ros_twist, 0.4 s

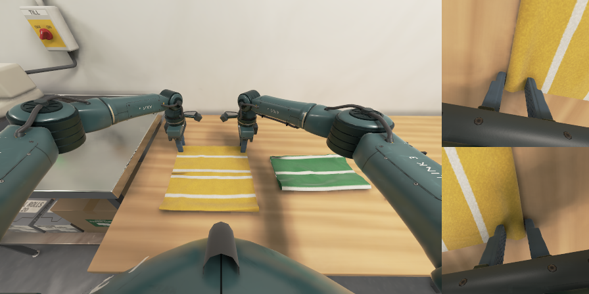R 590 -93 833, -1 1 -100, 100 -1 -1, 30. L 594 170 833, -3 0 -100, -100 0 3, 30. Base. Head 0 43. Camera 111 0 1279, 73 0 -68, 0 -100 0

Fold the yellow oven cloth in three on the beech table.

right_twist: {linear: {x: -0.006, y: -0.002, z: 0.000}, angular: {x: 0.00, y: 0.00, z: 0.00}}
right_gripper: {position: 0.024}
left_twist: {linear: {x: -0.007, y: 0.002, z: 0.002}, angular: {x: 0.00, y: -0.01, z: 0.00}}
left_gripper: {position: 0.024}
cmd_vel: {linear: {x: 0.000, y: 0.000}, angular: {z: 0.000}}
head: {pan: 0.00, tilt: 0.00}
